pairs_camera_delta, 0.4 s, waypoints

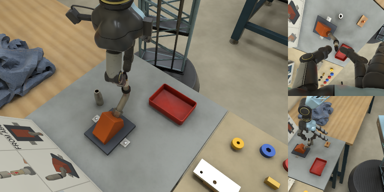R -49 -60 501, -1 59 81, 25 -78 58, 24, tips 0 -25 176, 30 125 157, 0 22 178, -30 124 158. Camera 564, 1 -59 -80

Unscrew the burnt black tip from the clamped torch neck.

position x=+1 y=+2 z=+3 rotation rx=+0.1 ry=+4.5 rz=+6.1 thumb thumb_x=+0 thumb_y=+0 thumb_z=-1 index index_x=+0 index_y=+0 index_z=+0 middle middle_x=+0 middle_y=+0 middle_z=+0 ring ring_x=+0 ring_y=+1 ring_z=-1
